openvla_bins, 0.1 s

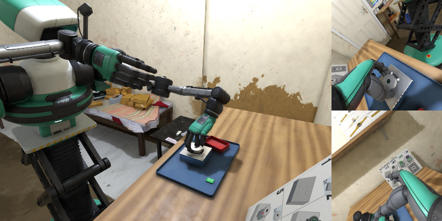R -54 -116 538, 88 17 44, 34 42 -84, 96, tips 15 -12 123, 21 106 124, 4 106 125, -13 107 122, -28 104 102. L 121 143 797, 2 92 39, 81 -24 53, 45, tips 15 -15 125, 24 -74 126, 6 -75 126, -10 -40 66, -21 -39 59. Base. Camera 502, -3 -92 -39

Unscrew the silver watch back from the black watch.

128 128 128 128 128 128 255 128 128 128 128 128 128 128 128 128 128 128 128 128 128 128 129 128 128 127 109 120 74 128 124 128 128 129 128 128 130 128 128 128 128 129 129 127 128 128 128
